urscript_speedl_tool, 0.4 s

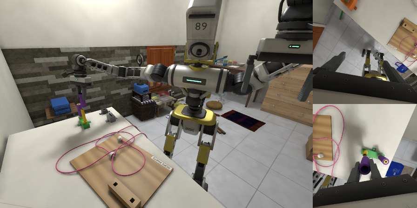R -433 325 757, -6 98 -17, -93 0 35, 27. L 294 117 331, 0 100 0, -90 0 43, 110. Base. Camera 526, 1 43 90, 100 -2 0

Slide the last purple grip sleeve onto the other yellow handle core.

speedl(in_tool([0.024, 0.001, 0.005, 0.00, 0.00, 0.00]), a=5) # right
rq_move(255) # right
speedl(in_tool([0.000, 0.000, 0.000, 0.00, 0.00, 0.00]), a=5) # left
rq_move(0) # left
set_base([0.000, 0.000, 0.000])
